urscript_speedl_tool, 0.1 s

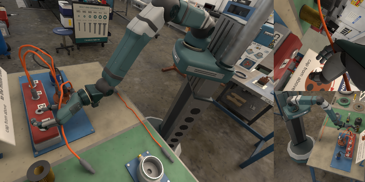R -242 435 314, -95 30 -1, 0 0 -100, 42, tips 15 18 124, 21 75 125, 4 75 125. Base. Camera 1403, 13 63 76, 98 -21 0

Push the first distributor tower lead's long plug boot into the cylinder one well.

speedl(in_tool([-0.003, -0.003, -0.054, -0.05, 0.00, -0.01]), a=5)
rq_move(143)
set_thumb([0.000, 0.000, 0.000])
set_index([0.000, 0.000, 0.000])
set_middle([0.000, 0.000, 0.000])
set_base([0.000, 0.000, 0.00])
